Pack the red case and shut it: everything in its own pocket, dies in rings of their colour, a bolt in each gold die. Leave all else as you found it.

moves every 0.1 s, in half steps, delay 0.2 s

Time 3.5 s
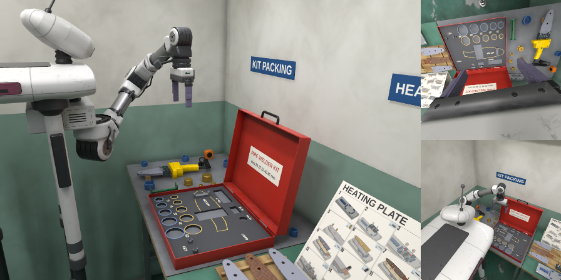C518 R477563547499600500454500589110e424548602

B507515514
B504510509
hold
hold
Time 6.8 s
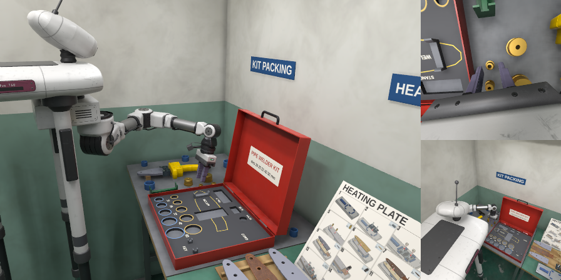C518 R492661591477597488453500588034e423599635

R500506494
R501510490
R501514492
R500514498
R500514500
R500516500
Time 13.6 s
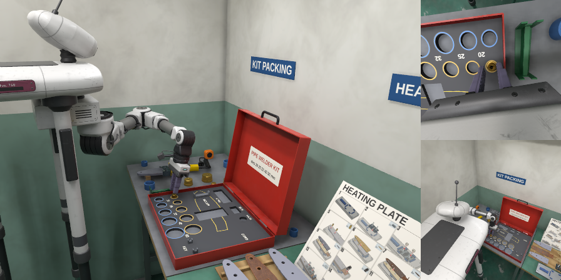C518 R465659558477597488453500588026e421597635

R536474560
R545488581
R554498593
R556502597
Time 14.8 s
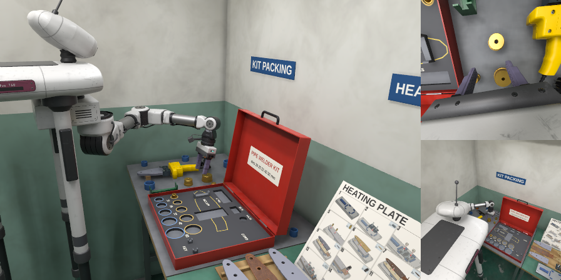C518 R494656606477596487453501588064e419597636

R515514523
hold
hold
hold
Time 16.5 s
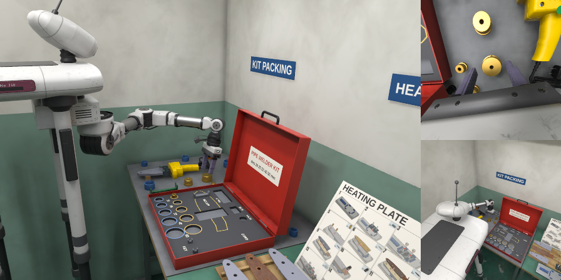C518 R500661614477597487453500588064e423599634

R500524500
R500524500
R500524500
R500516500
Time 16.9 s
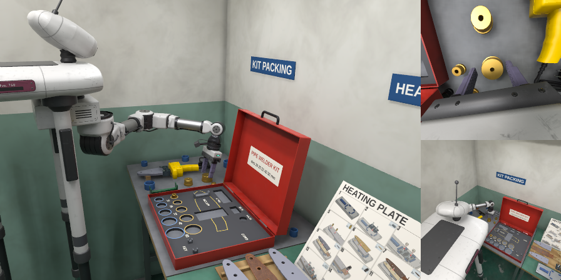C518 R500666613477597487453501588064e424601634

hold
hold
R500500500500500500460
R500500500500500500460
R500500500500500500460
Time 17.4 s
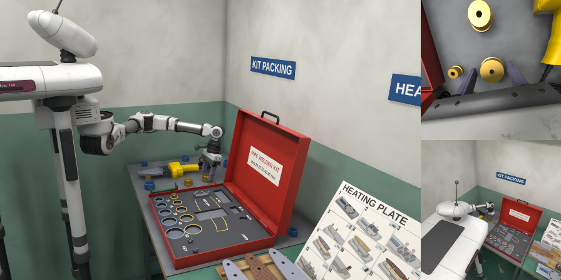C518 R500669613477597487453501588064e424603634

R500500500500500500460
R500500500500500500490
R500500500500500500490
R500498500500500500490
R500492500
R500480498
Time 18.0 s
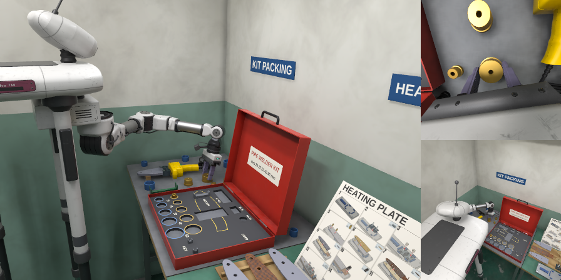C518 R500669613477597487453501588048e424603634

R499458490
R499438476
R497434446
R495442416
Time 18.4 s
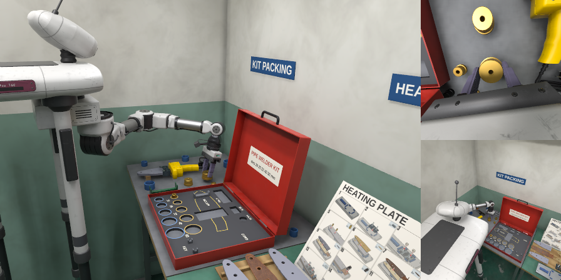C518 R499663612477597487453501588048e423601634

R491462394
R491476384
R491490382
R491498380
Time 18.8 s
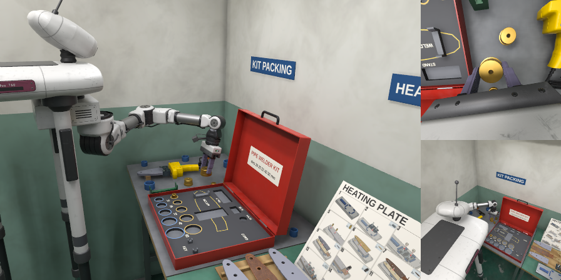C518 R498653594477597488453500588048e425595634

R491502380
R491504380
R491504380
R491506380
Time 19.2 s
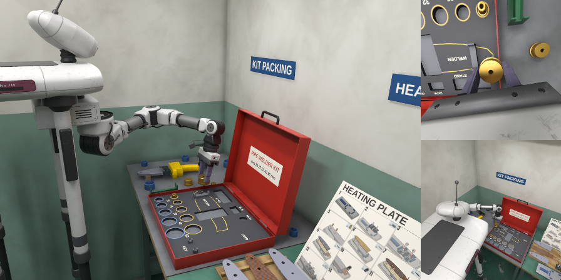C518 R495652570477597488453500588048e433595630

R491506380
R491504380
R491504380
R491504380
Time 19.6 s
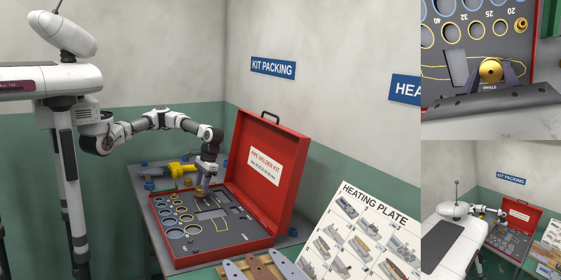C518 R493654545477597488453499588048e446595623

R491504380498500498500
R489504380
R489506382
R491508390
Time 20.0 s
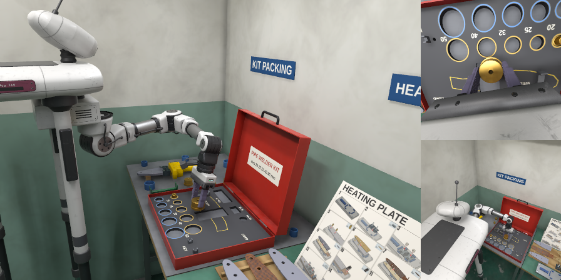C518 R490655520477597488453500588048e461595610

R495512412
R494516440
R498512470
R499504490
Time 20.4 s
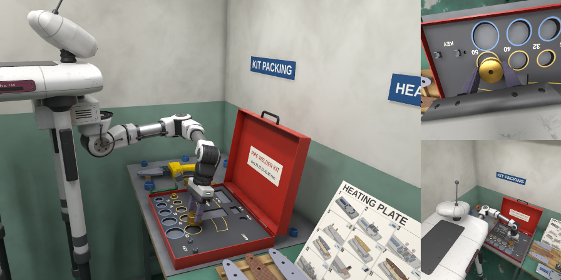C518 R488657500477597488453500588048e473596594

hold
hold
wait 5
R498504502
R496508504
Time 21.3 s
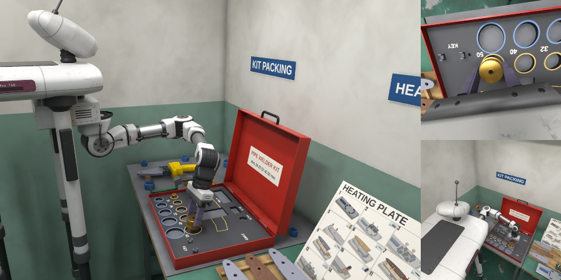C518 R488658498477597488453500588048e474597591

R496512504
R498512502
R500514500
R500516500
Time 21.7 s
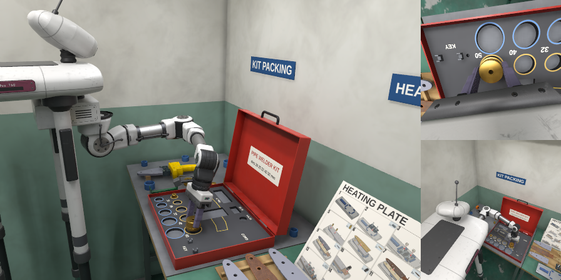C518 R487660498477597488453500588048e474598592

R500518500
R500518500
R500512500
hold
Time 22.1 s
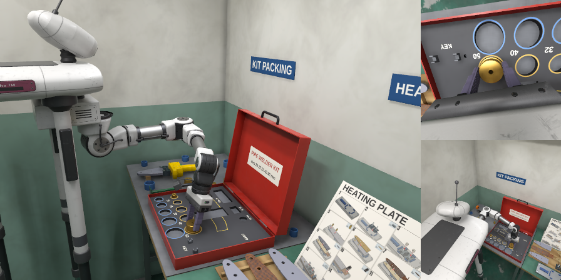C518 R487664498477597488453500588048e474599592

hold
R500502500500500500525
hold
hold
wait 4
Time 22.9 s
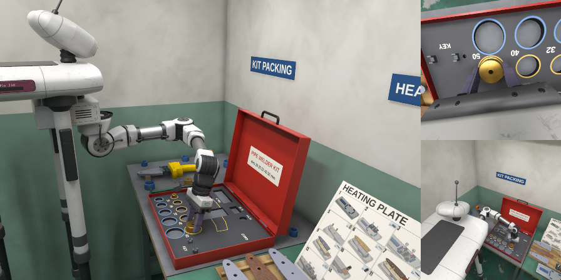C518 R487665498477597488453500588048e474600592

hold
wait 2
R500488500
R500466500
R499454512500496500500
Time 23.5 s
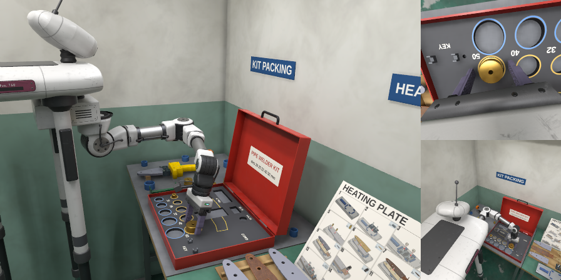C518 R487665498477597488453500588073e474600592

R500454530500488500500
R500464558500478500500
R499478584500470500500
R500492602500464500500e426486593
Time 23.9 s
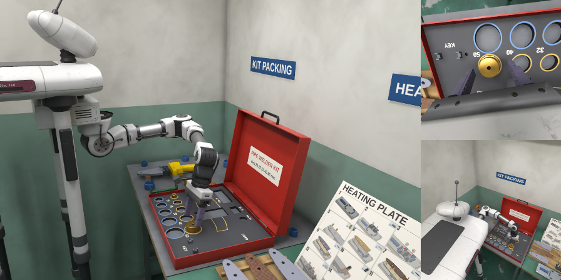C518 R487657501478597487449500586073e472596595

R501498610500462502500
R501500610500460502500
R499502610500460500500
R499502612500462500500
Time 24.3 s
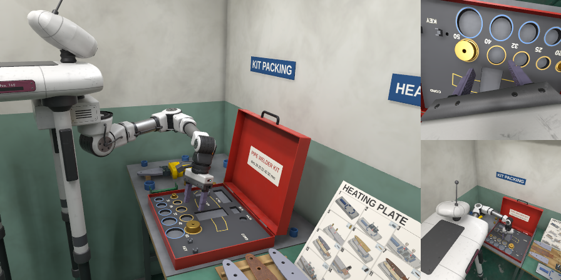C518 R488654520482597482430500572073e458593612

R501502612500462500500
R503504610500462500500
R505504610500462500500
R509502612500460502500
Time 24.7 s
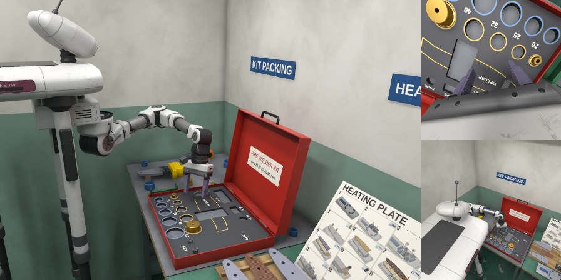C518 R488654543488597477413501549073e438593627

R511502612500460502500
R515502611502462500500
R519502609502462500500
R525500609502460500500
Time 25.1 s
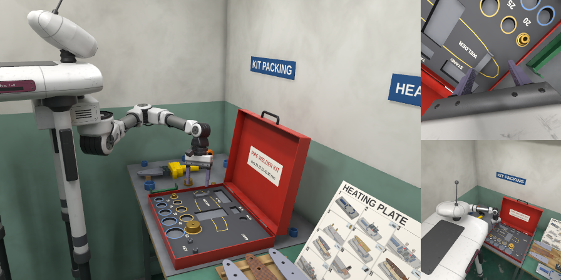C518 R490655566494596474403500522073e421594635

R529502608500460500500
R531502608500462500500
R535502608500462500500
R539500606502462500500
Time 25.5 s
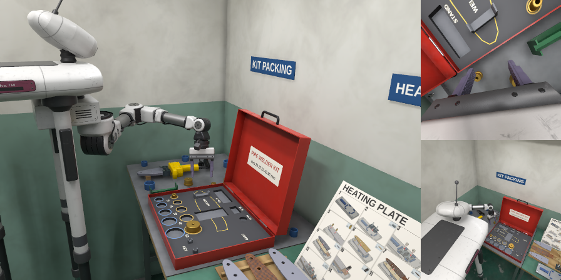C518 R495655589501596474400500494073e410594637

R543500606502460500500
R545500603502460498500
R549502603502460498500
R550502601500462500500
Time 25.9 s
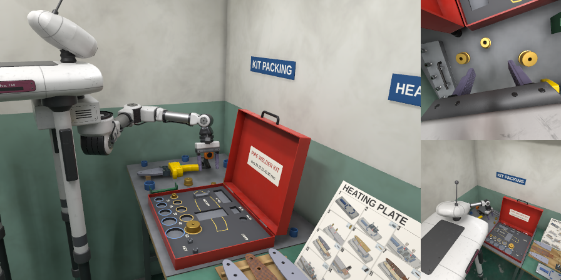C518 R504656611508596475406499467073e409594638

R552502601500462500500
R552500601502462498500
R552500601502460498500
R550500601502460498500
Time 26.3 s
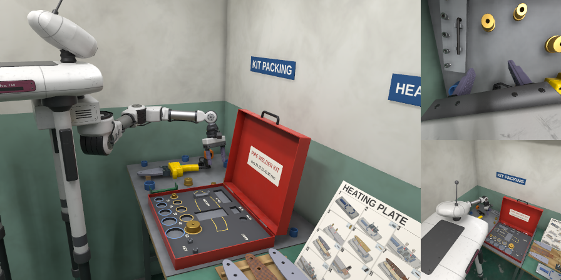C518 R514656632514596478418499442073e415595637

R550504597502462500500
R543508583502468500500
R532514562502476500500
R520514537502486498500
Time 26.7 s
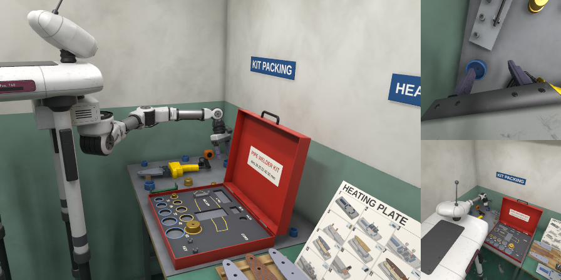C518 R525657653520596483438499422073e427597633

R511508515
hold
hold
hold
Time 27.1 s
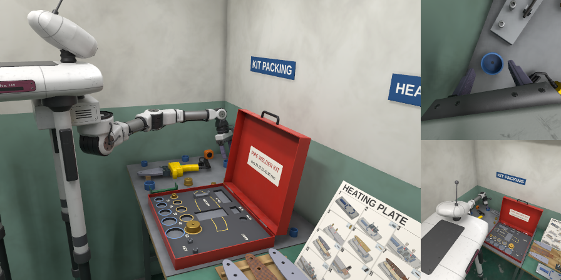C518 R529659662522596486447500415073e435599629

hold
R504506494
R505512490
R505518492
R502516496
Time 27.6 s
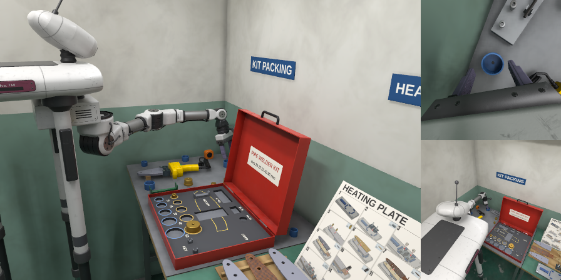C518 R530659661522596486447500415073e435599629

R500516498
R500516500
R500518500
R500522500
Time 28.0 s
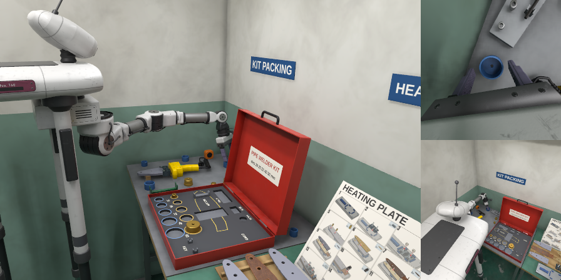C518 R530663660522596486447500415073e435601629

R500524500
R500524500
R500516500
hold
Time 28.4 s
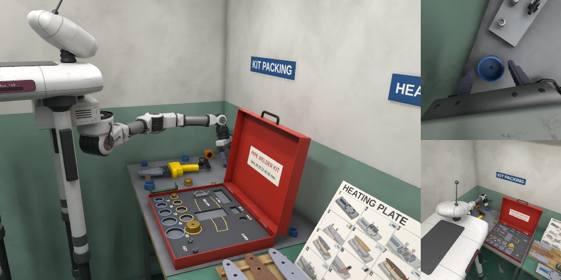C518 R530667660522596486447500415073e436603629

hold
hold
R500500500500500500460
R500500500500500500460
R500500500500500500460
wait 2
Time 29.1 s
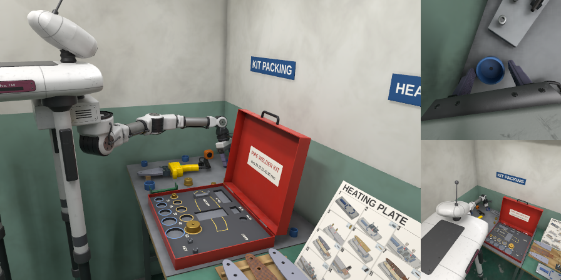C518 R530669660522596486447500415073e436604629

R500500500500500500460
R500500500500500500490
R500500500500500500490
R500496500500500500490
R500488500
R495474490500502500500
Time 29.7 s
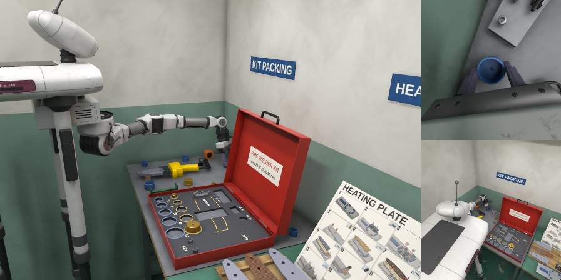C518 R530669660522596486447500415058e436604629

R486462471500508500500
R474460443500518500500
R463470416500526502500
R456480399498532502500
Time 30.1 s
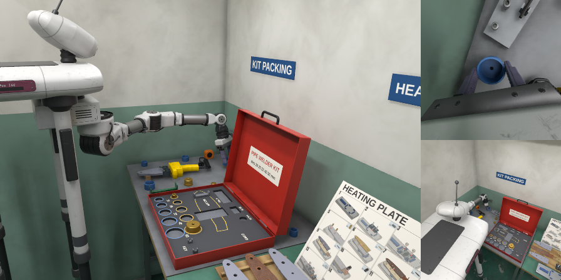C518 R528664656522597486444500417058e433601631

R453486389498534500500
R451488389498534500500
R451490387498534502500
R451492389498534502500
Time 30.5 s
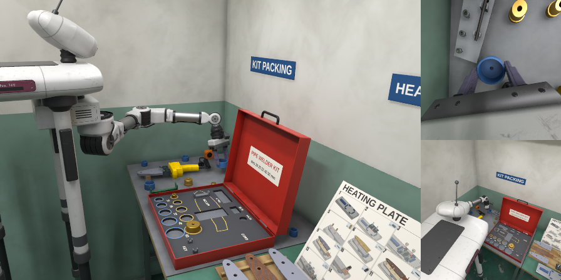C518 R519659635518597482427501431058e420597635

R451490389498532500500
R451490389498532500500
R453490387500534502500
R455490387500534502500
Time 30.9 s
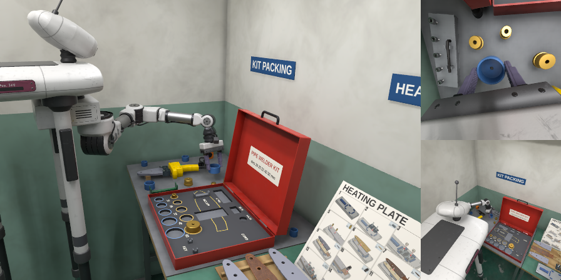C518 R508657613514597478413501450058e411595637

R457488386498534500500
R459488384498534500500
R461490384498534500500
R465490384498532502500
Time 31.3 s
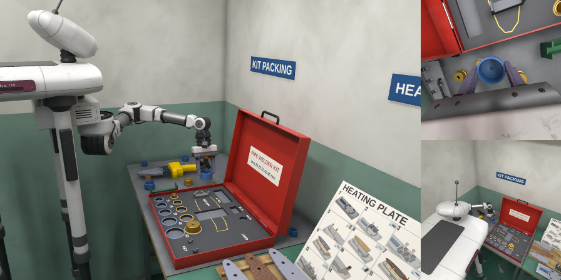C518 R498655590508597475404501472058e409592638

R467490384498532502500
R467488384500534500500
R469488384500534500500
R471488384500532500500
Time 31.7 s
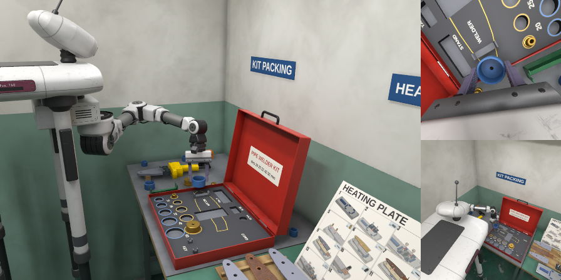C518 R490653566501597474400500495058e416591636

R473490383498532500500
R475490383498532500500
R475488383498532500500
R475488383500532500500
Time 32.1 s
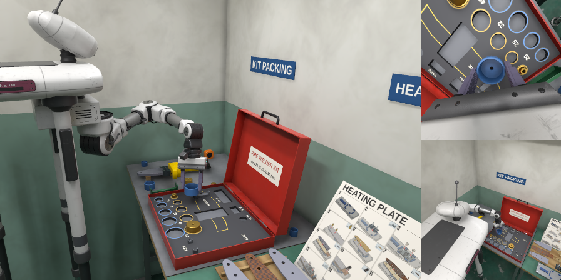C518 R484650542495597475402500519058e430589631

R475490383500532500500
R477494383500532500500
R477500383498534500500
R477510389498532500500
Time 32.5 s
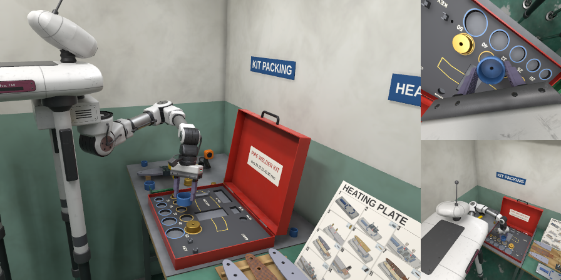C518 R478648518489597477409500541058e450587619

R480526397498530500500
R483538421500522500500
R491546452500512500500
R497538480
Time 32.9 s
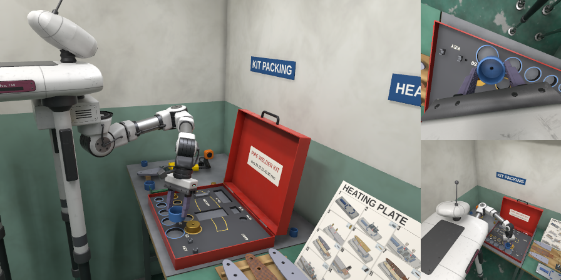C518 R473652496484597479420500561058e468588600

R500518494
R500504498
hold
hold
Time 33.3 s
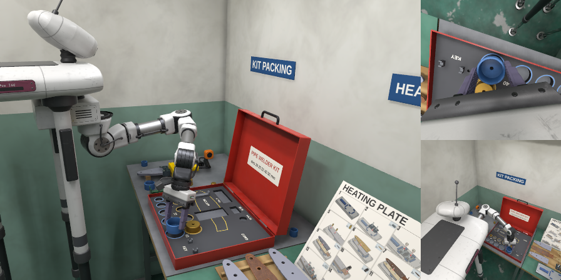C518 R472658492483597480422500563058e473592594

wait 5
R500508502
R498516502
R498520502
R500520500
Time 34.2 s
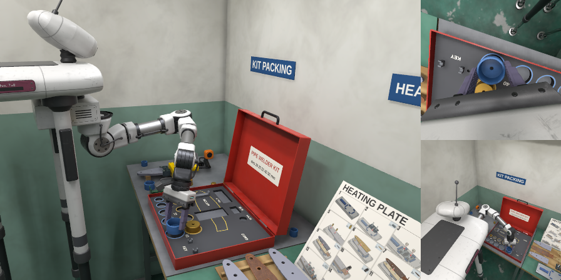C518 R472659492484597480422500563058e473592594

R500520500
R500518500
R500512500
hold
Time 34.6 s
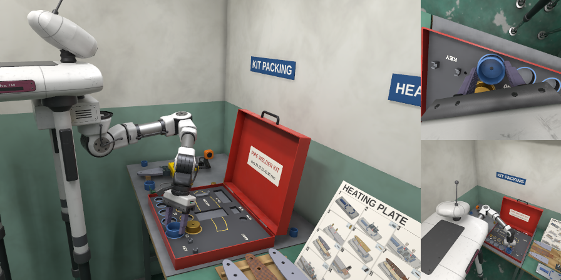C518 R472664492484597480422500563058e473594593

hold
R500504500500500500510
R500504500500500500506
hold
hold
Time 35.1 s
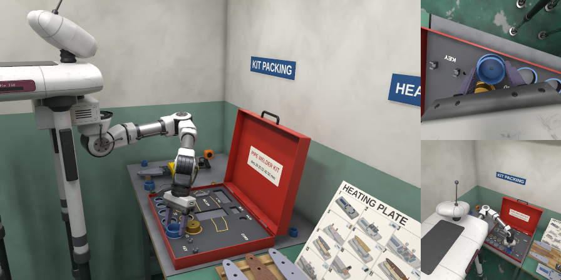C518 R472664492484596479422500563058e473595594

hold
hold
R500486500
R500466500
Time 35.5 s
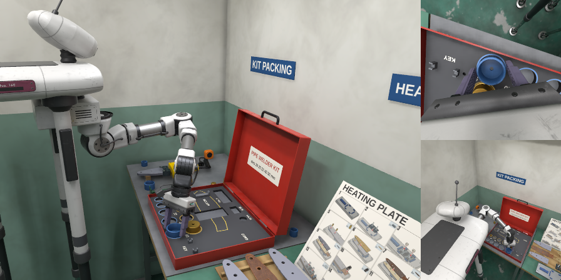C518 R472665492484596480422500563064e473595594

R497454510500502500500
R492454527500506500500
R485466553500510500500
R479482579500516500500
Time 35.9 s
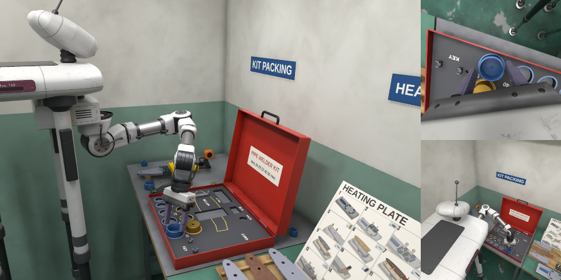C518 R472659493484597480423500563064e472592595

R474496598502518500500
R470502604502520502500
R470506604500520502500
R473506606500520500500
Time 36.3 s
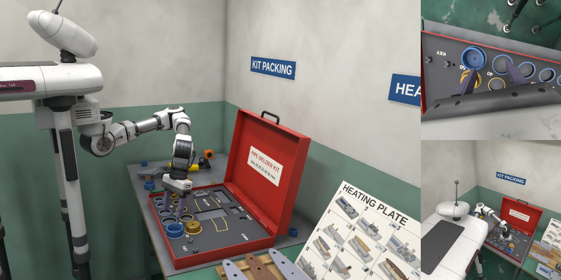C518 R468654508482597481429501570064e462590608

R473506606502520500500
R471506606502520502500
R471508606502518502500
R471508606502518502500
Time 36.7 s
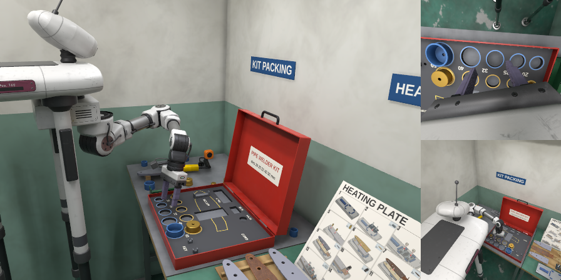C518 R463655530480597484440501580064e444592624

R473506606502520500500
R471506606502520500500
R471506606502520502500
R472508602502518502500
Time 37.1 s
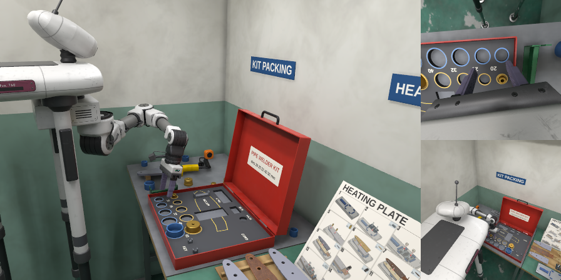C518 R457657551478597487451501587064e421594635

R477512588502516502500
R484518563502512500500
R492516537
R497510516500502500500
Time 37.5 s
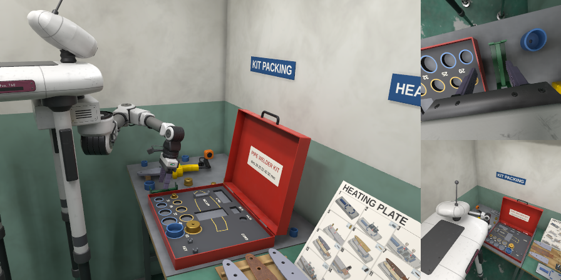C518 R452658572476597490463500593064e400595639

hold
hold
hold
hold
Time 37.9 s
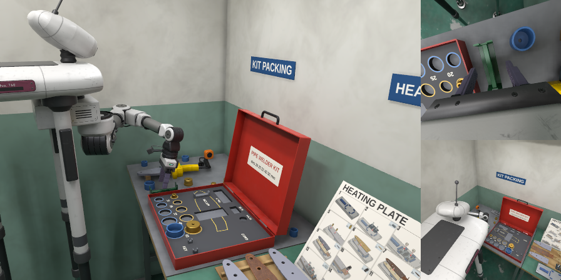C518 R451661576476597491466501594064e395596639

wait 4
R504506496500500500461
R505510492500498500500
R504514494
R502514498
R500514500
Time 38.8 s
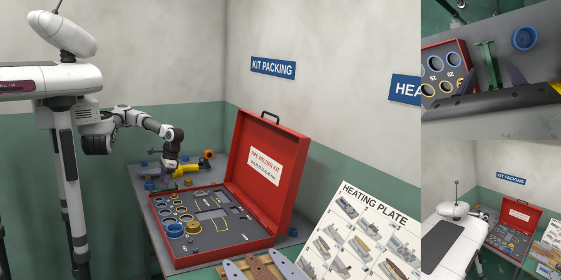C518 R451662576476597491465500594059e396596639

R500514500
R500522500
R500526500
R500518500
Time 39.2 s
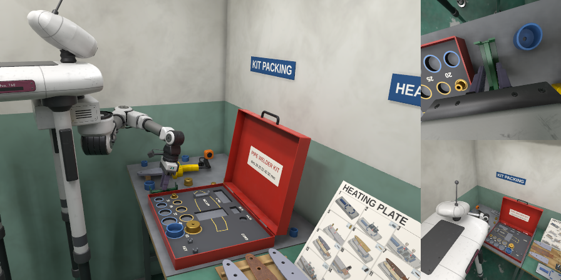C518 R452665575476597490465501594025e397598639

hold
R500500500
hold
R500500500500500500475
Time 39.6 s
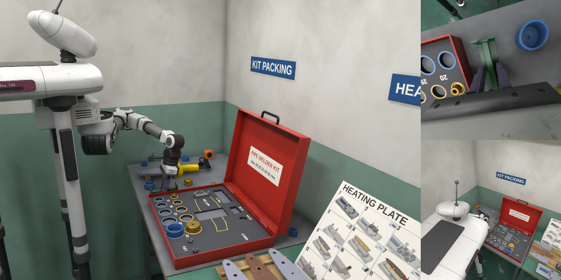C518 R452668575476597490465500594025e397599639

hold
hold
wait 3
R500498500
R500492500
